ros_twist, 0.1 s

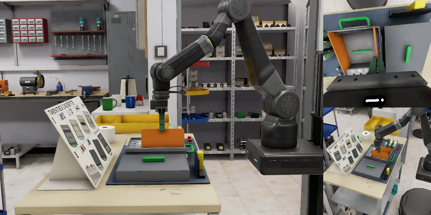R 552 67 145, 0 0 -100, 1 100 0, 2. Base. Camera 550 1384 413, 0 -99 -14, -100 0 -1

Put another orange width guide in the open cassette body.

twist: {linear: {x: -0.003, y: 0.002, z: -0.062}, angular: {x: 0.00, y: 0.00, z: 0.00}}
gripper: {position: 0.000}
cmd_vel: {linear: {x: 0.000, y: 0.000}, angular: {z: 0.00}}
